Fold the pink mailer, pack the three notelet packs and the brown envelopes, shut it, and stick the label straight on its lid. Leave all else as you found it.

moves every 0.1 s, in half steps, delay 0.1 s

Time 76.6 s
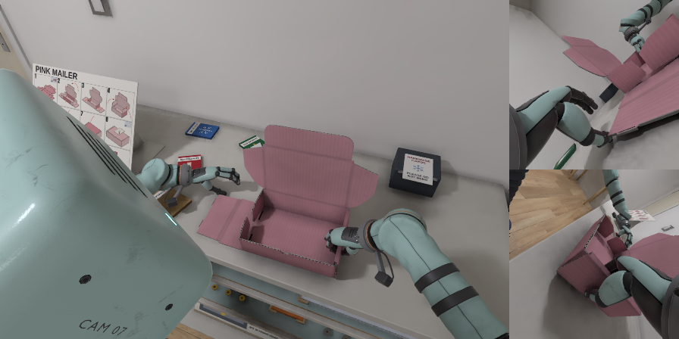C542 R546664359511597522414498551004t512533603i517548604m503551604e582628269 L478666415570571505429571495046t513489605i517431605m504431605e396643352

R503504503486500506500
R505510506480502511500
R504510507477502514500
R502508507480500511500
R503506505485500508500t505524488i499486493m501493497
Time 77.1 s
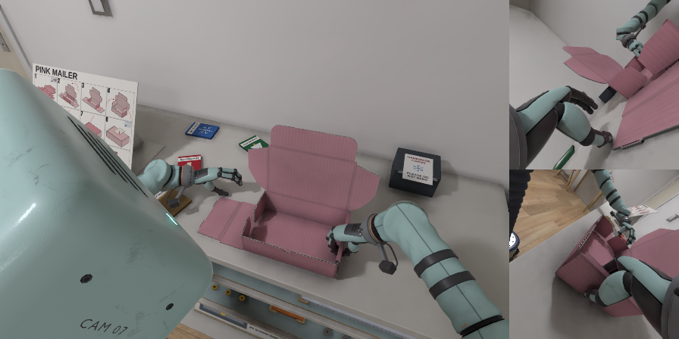C542 R547667360501600506414498551004t512532603i518547604m503550604e581626275 L479666415570571505429571494046t513489605i517431605m504431605e396643351

Rt502509497i500495498m500498499
Rt500499500i500501500m500501500
Rt500499500i501501500m500502500
R499496498500500500500t500499500i500502500m500502500
Rt500499499i500502500m500502500
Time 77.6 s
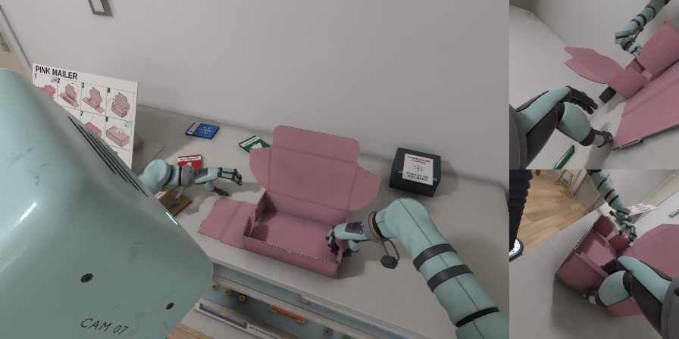C542 R547668360499600501414498552009t511530604i518549604m503552604e580626278 L479666415570571505429571495046t513489605i517431605m504431605e396644351

Rt501498499i500503500m500503500
Rm500502500
R500498500501504498500t500496500i500503500m500502500
R499506510496522493500t500494501i500504501m500502501
R499512518493538489500t500494501i500505501m500503501
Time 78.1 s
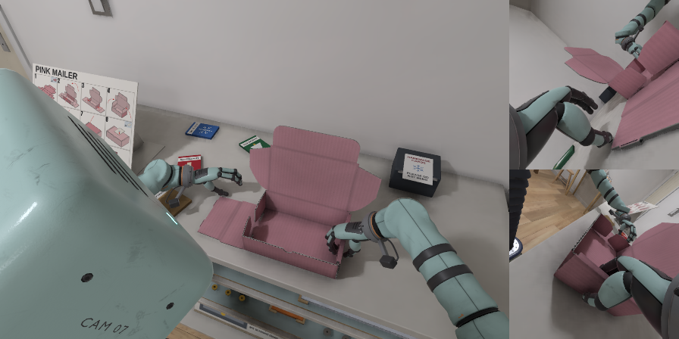C542 R547669361500600500416500555015t512527603i518553604m503555604e580626278 L479666415570571505429571495046t513489605i517431605m504431605e396643351

R498510514494528492500t501493501i500506501m500504501
R496506505t501496501i500503500m500502500
R497506503500502500500t501494500i500507500m500505500
R495508503t500496500i500508500m501506500
R498508501i500511501m501508501
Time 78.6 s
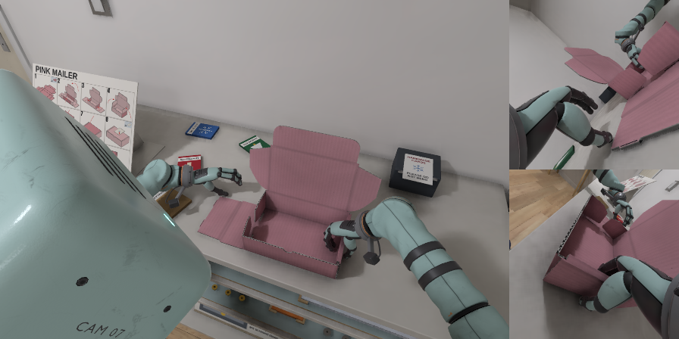C542 R546671364504600496427505568026t513518604i518555604m503558604e579626280 L479666415570571505429571495046t513489605i517431605m504431605e396643351

Ri500512501
Ri500513502m500507502
Ri500513502m500507502
Ri500511502m499506502
Ri500510501
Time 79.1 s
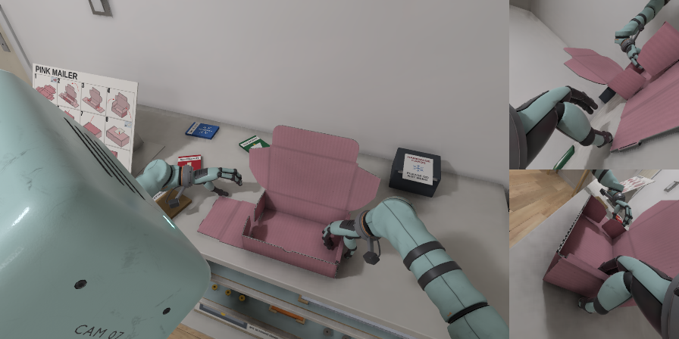C542 R546671364503600497427504568034t513516604i517562605m504563605e579626281 L479666415570571505429571495046t513489605i517431605m504431605e397643351

Ri500510501
hold
Ri501510501
Rm499504502
L500500500
Ri501511501 L499500502
hold
Ri500510501
hold
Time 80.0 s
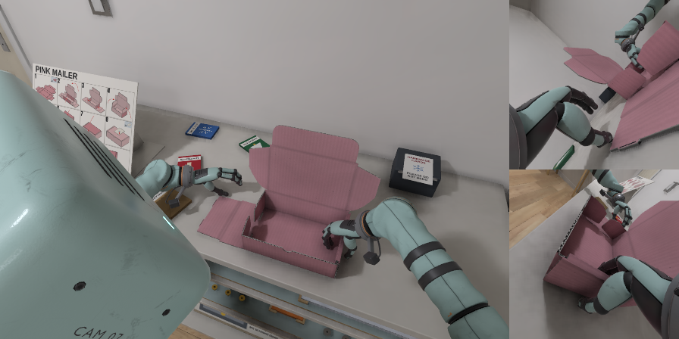C542 R546671364503600497427504568035t513516604i518564605m503563605e579626281 L479666415570571505429571495046t513489605i517431605m504431605e397643351

Rm500504502
R498508499499496498500t500505500i500497501m500496501 L493498502
R498506499500492500500i500490500m500495500 L481498509
R499502498501486502500i500494500m500494500 L464498510500498500500
R502496494501478502500t500504500i500493499m500494499 L452496507500496500500
R504490493501474502500i500494499m500494499 L452496488500492500500e452506479
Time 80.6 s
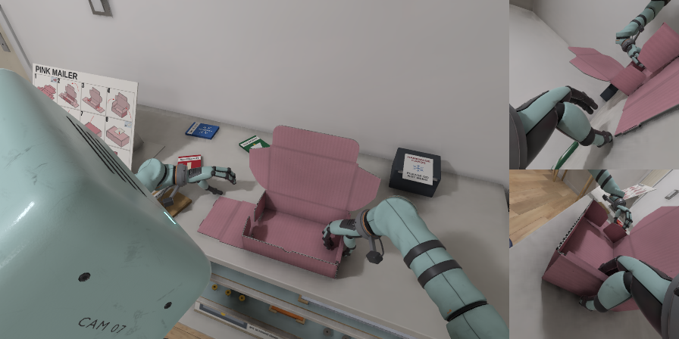C542 R546670364501600498421502562026t513521604i518559606m503558606e579626281 L473667417570571506429571494045t513489605i517431605m504431605e395643351

R502486492503474503500t500503500i500495500m500496500 L464496458500486500500e434520455
R502486494503478503500t500505499i500497499m500498500 L477496445500482500500e439524446
R501488496503482503500t502518494i500489496m500495498 L483496453501486498500e457518456
R501492498501488502500t500501500i500499500m500499500 L490496470501492498500
R501496498t501507498i500495499m500497499 L497498489
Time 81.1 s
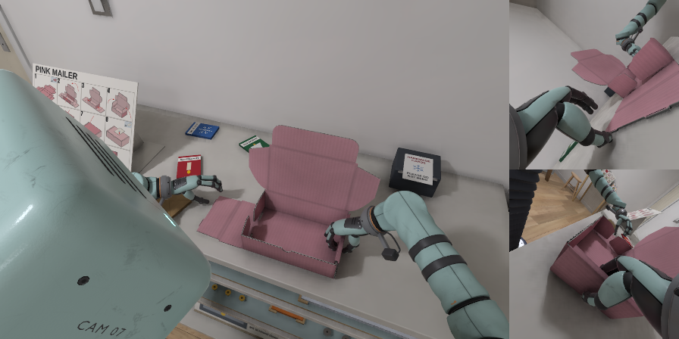C542 R547668363498600501410498544007t513531602i518549603m503551604e578625283 L465666408569571515431570485046t513489605i517431605m504431605e379647341

Rt501512495i499490497m500495498
Rt501513495i499490497 L501498498
Rt502520491i499487494m501493497
R499496498t503524488i500484492m501492497
Rt504526486i500481491m501490496
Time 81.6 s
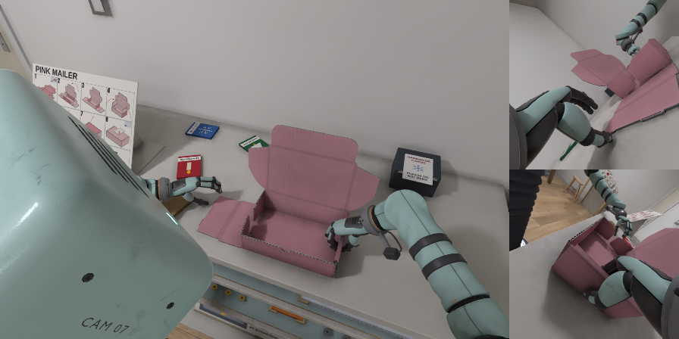C542 R547668363498600501410498543005t513532602i517548604m504550604e578625283 L465666407569571515431571484046t513489605i517431605m504431605e378648339

Rt504526486m500490496
R499496498502500499500t503527485
R497492495509500497500i498481491m500489496
R498486491517500492500
R497484489522500490500
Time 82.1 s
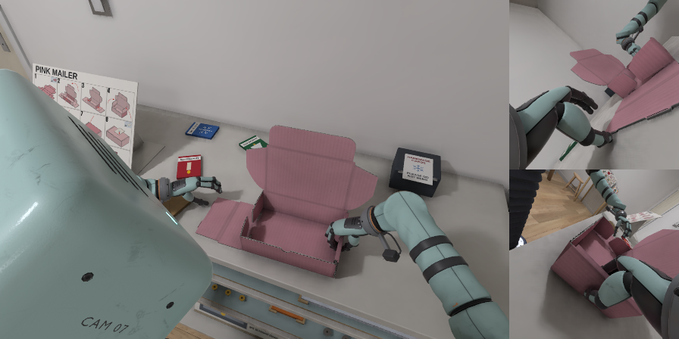C542 R547667363500600506410498543004t513532602i518547604m504549605e579625282 L465666407569571515431571484046t513489605i517431605m504431605e378648339

R495482488524500490500
R495482488524500490500
R495486490519500493500
R496492493512500495500
R497496495
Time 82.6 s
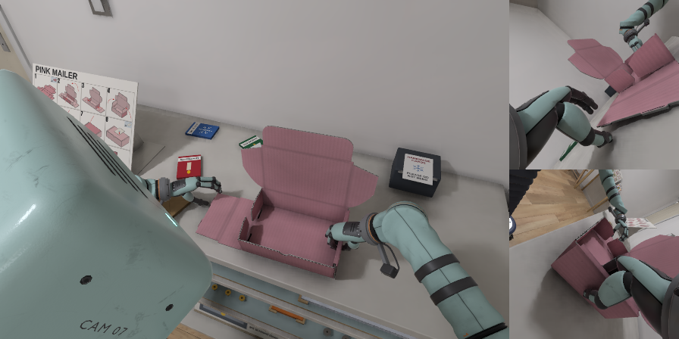C542 R546663361508596525410497543004t513532602i519547604m504549605e581627273 L465666407569571515431571485046t513489605i517431605m504431605e378648339

R499496498502500501500
hold
hold
Rm500489493
hold
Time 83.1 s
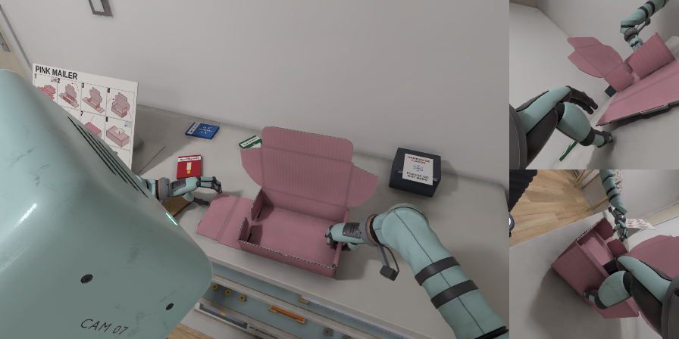C542 R546663361509596526410496543004t513532602i519547604m504549605e581628272 L465666407569571515431571484046t513489605i517431605m504431605e378648339

hold
hold
hold
L499496496
hold
hold
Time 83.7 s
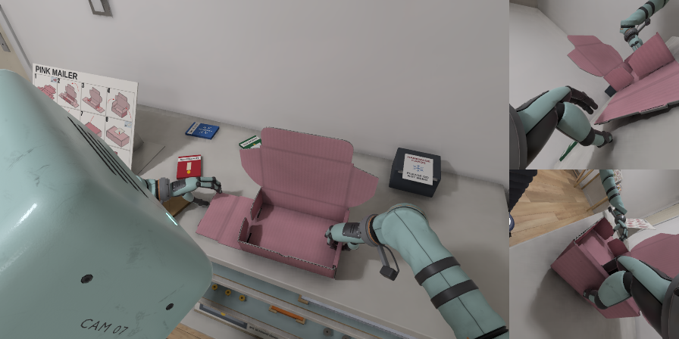C542 R546663361509596526410496543004t513532602i519547604m504549605e581628272 L465666407569571515431571484046t513489605i517431605m504431605e378648339

hold
L500498492500498500500
L502498486
Rt505527485 L510496486
L518496489
L519496491
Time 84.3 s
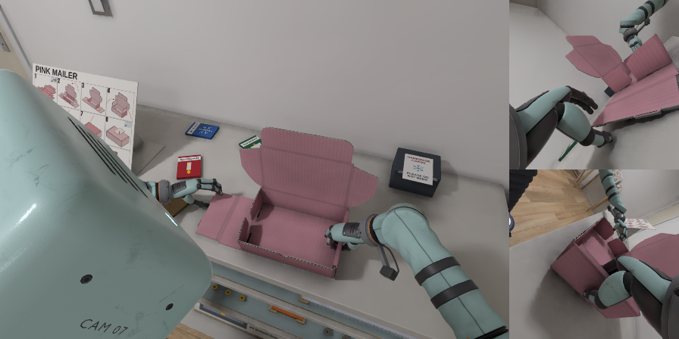C542 R546663361509596526410496543004t514532602i519547604m504549604e581628272 L467666405569571516431571484046t513489605i517431605m504431605e377648338

R501498498 L515496492
R502500501493500502500 L508498494
R503504505486500506500
R502510509479500508500
R503512509476500510500
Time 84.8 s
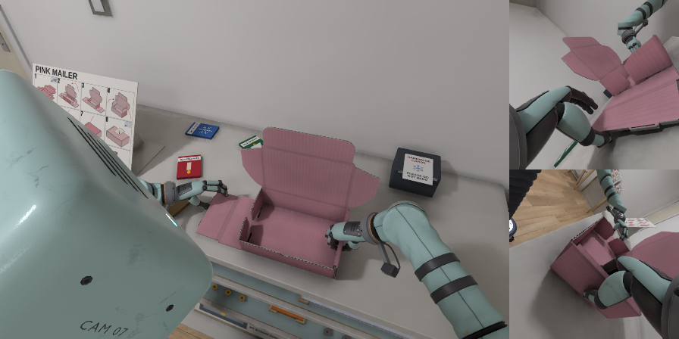C542 R546664362506598521410496543004t514532603i519547604m504548604e581627274 L470666403569571516431571484046t513490605i517431605m504431605e379649338

R504510507479500508500
R503508505482500505500
R501506502487500502500 Lt500500499
R500502500493500502500t503521490i498486493m500492496
Rt501508497i499495498m500497499
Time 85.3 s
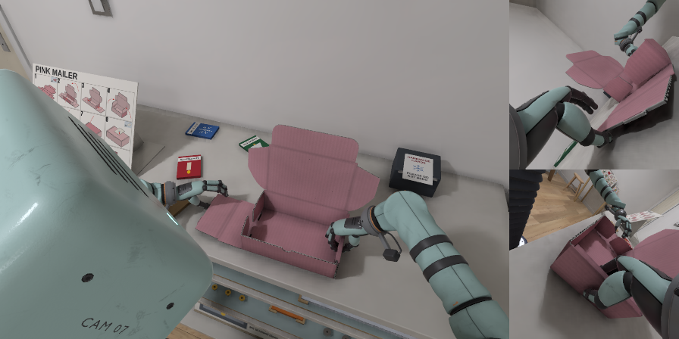C542 R547668363499600502410498543004t514532603i519547604m504548604e578625283 L470666404569571516431571484046t512490605i517431605m504431605e379649338

Rt500499500i500501500m500501500 Lt501500500
R499498498500502500500t500499500i500501500m500501500
Rt500499500i500502500m500502500 L501496498
Rt500499500i500502500m500502500
Rt500498500i500503500m500503500 Lt500499500
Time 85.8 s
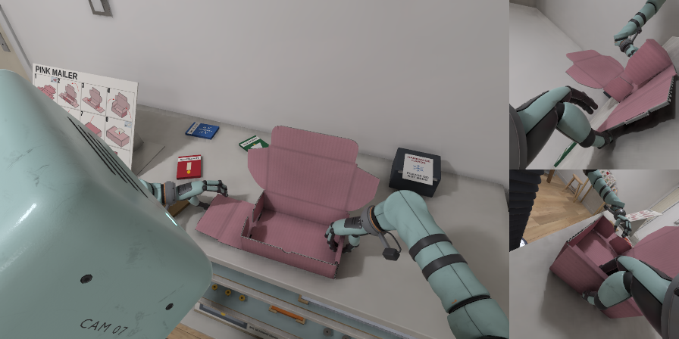C542 R547668363498600501410498544009t514529603i519549605m505550605e578625283 L470666404569571516431571484047t513490604i517431605m504431605e379649338

R501496498i500502500m500502500
R498498499498502499500t500497500i500503500m500503500
R491504502496514493500t500495500i500505500m500504500 Lt499499501
R484512504495526488500t499495501i499505501m499504501
R486510504496520493500t499493501i499506501m499505501
